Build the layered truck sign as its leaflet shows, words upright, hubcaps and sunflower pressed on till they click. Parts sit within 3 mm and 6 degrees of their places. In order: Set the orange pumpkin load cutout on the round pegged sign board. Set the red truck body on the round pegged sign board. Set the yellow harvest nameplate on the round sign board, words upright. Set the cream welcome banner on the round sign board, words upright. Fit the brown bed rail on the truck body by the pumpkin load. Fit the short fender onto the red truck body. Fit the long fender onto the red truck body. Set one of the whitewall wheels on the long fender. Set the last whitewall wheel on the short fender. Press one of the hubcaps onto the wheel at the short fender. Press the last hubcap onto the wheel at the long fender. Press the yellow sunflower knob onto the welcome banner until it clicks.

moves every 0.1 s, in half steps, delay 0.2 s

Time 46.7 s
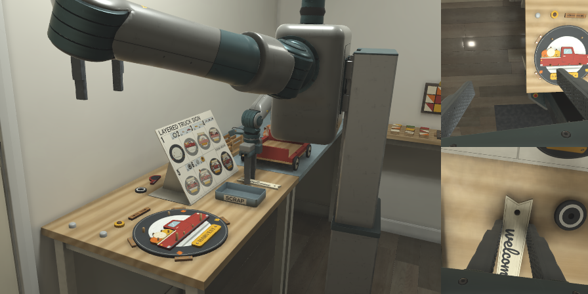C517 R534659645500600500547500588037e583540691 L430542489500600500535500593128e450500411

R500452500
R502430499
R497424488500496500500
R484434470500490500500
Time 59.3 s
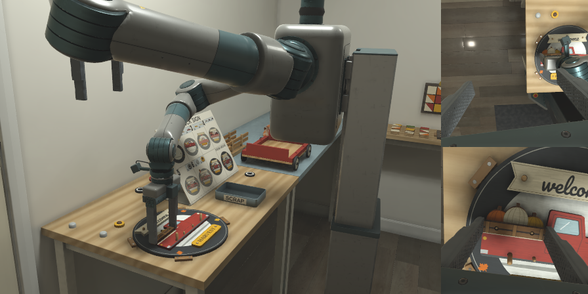C517 R460654523500600500545500589093e478561602 L430542489500600500536500593128e450500411

R503500501500502500510
R503500501500502500509
hold
hold
R501494502
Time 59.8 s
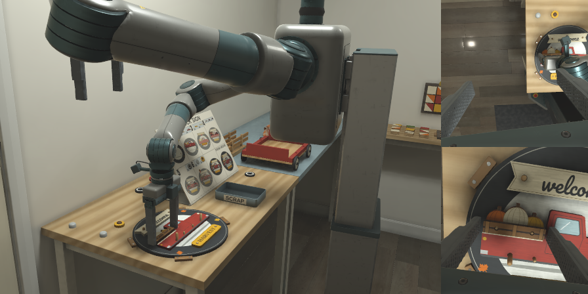C517 R460655523500600500546500589102e478562602 L430542489500600500536500593128e450500411

R501474502
R501446502
R503408501
R504376500
R504352500
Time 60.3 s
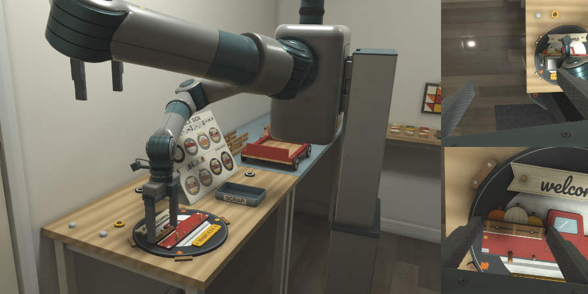C517 R460652523500600500546500589102e478560602 L430542489500600500535500593128e450500411

R503338501
R503332501
R504330500
R504330500
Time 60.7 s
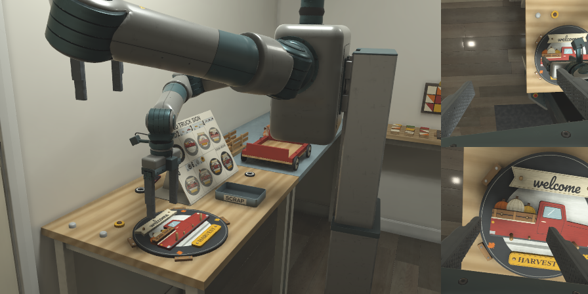C517 R460630523500600500546500589102e474547605 L430542489500600500536500593128e450500411

R504330503
R504330509
R505338524500504500500
R508370565499516498500
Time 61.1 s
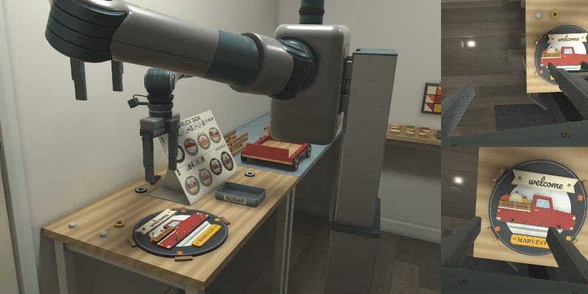C517 R460603523500600500546500589102e472530607 L430542489500600500536500593128e450500411

R512410609498526496500
R512450644497536495500
R513478664497540495500
R513492669497540495500
